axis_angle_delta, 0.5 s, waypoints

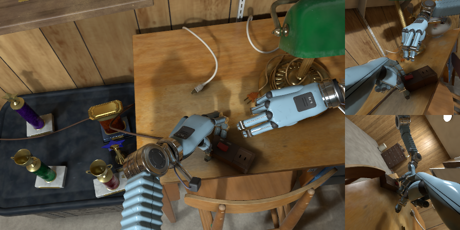R 466 -269 59, 39 1 -92, 48 85 21, 48, tips 16 57 128, 25 121 127, 7 121 127, -9 63 71, -20 61 63. L 528 -172 24, -30 -6 -95, -19 98 0, 52, tips 16 -54 128, 25 -123 127, 7 -121 127, -9 -62 68, -20 -60 59. Camera 366 89 794, 34 -30 -89, -76 -64 -8

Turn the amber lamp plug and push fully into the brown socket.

right position: 1.8 -3.2 0.1; rotation: 0.25 0.27 -0.93 24.7; gripper: 3.7; thumb: 0.0 0.4 -0.1; index: 0.0 -0.5 0.0; middle: 0.0 -0.5 0.0; ring: -0.1 0.0 0.0; little: 0.1 0.0 0.0
left position: 0.0 0.1 -0.2; rotation: 0.05 0.06 1.00 0.5; gripper: 4.8; thumb: 0.0 -0.2 0.0; index: 0.0 0.0 0.0; middle: 0.0 0.3 0.0; ring: 0.0 0.0 0.0; little: 0.1 0.0 0.0
